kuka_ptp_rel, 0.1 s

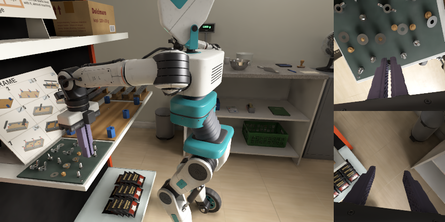R joints 114 80 -83 137 -92 104 -100, 374 -355 132, 41 -20 -89, -44 -90 0, 58. L joints 56 128 -62 116 108 -81 2, 203 556 41, 1 0 -100, 17 -99 0, 6. Torso joints 313. Base. Camera -311 896 435, 46 -79 -40, -87 -50 -1

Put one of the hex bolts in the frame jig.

R: PTP_REL {A1 0.01, A2 0.09, A3 0.01, A4 0.03, A5 0.01, A6 -0.02, A7 -0.05}
L: PTP_REL {A1 -0.93, A2 -1.54, A3 2.06, A4 1.29, A5 -0.16, A6 -0.32, A7 3.19}
L: GRIP(0.0)
